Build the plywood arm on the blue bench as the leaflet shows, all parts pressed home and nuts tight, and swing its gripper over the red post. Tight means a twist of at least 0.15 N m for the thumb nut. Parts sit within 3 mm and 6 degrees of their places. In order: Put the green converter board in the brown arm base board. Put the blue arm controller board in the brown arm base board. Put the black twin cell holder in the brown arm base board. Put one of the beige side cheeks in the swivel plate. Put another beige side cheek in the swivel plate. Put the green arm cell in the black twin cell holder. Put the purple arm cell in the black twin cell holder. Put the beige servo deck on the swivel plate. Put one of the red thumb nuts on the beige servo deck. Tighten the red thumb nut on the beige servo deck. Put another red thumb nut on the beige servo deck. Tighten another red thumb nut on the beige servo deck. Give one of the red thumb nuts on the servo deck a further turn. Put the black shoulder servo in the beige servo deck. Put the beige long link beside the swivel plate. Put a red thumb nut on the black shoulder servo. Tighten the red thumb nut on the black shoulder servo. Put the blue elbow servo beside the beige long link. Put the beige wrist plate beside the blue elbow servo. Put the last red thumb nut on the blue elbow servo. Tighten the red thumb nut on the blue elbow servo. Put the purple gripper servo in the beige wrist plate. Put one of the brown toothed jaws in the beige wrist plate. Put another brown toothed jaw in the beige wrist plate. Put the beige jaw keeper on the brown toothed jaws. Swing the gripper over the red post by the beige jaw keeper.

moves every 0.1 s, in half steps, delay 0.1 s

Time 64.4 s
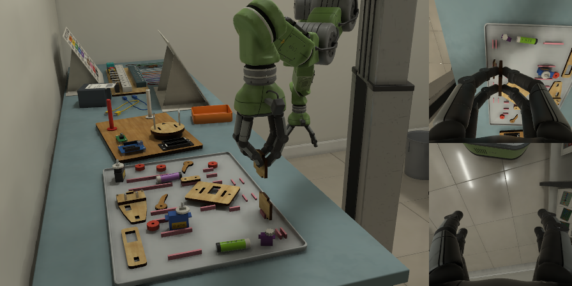C521 R588677702500600500400500495126t518426647i518574647m482574647r482426647e582564645 L517583452501600500404501473000t519508646i518492647m482492646r482508646e557540513

L407500581
L411500583502498501500
L417500588502496501500
L423500595
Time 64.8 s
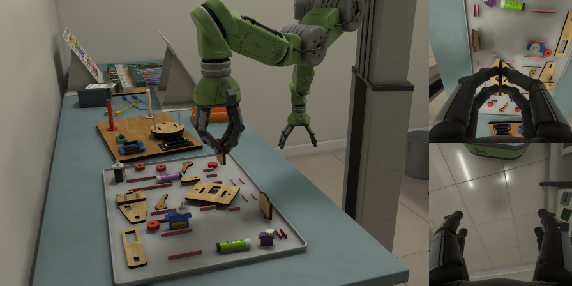C521 R588677702500600500400500495126t518426647i518574647m482574647r482426647e581564645 L498584469501600499404501471000t519508646i518492647m482492646r482508646e552541519

L427498599501498503500
L435498602501498503500
L441498607502496501500
L449500611
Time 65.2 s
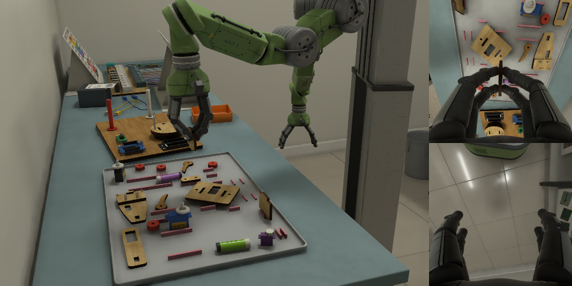C521 R588677702500600500400500495126t518426647i518574647m482574647r482426647e582564645 L483584490501600499405501469000t519508646i518492647m482492646r482508646e548543524

Re500502500 L457500612502498501500e490496533
L462500615501498503500
L471498619501496503500
Re500502500 L479498620e494498532
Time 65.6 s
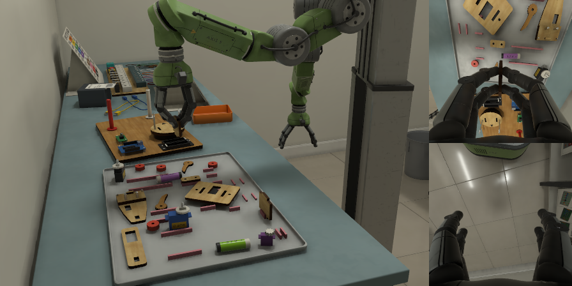C521 R588677702500600500400500495126t518426647i518574647m482574647r482426647e581564645 L473584515501600499406501467000t519508646i518492647m482492646r482508646e545543531

L486498621502498501500e496496533
L490500620502496501500
L486500621
L478498617502498501500
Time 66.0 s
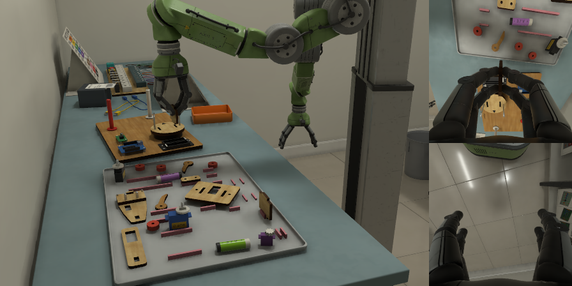C521 R588677702500600500400500495126t518426647i518574647m482574647r482426647e581564644 L470584541501600499407500464000t519508646i518492647m482492646r482508646e544543538

L467498614502496501500
L455500611
L447504610502496501500
L446510601
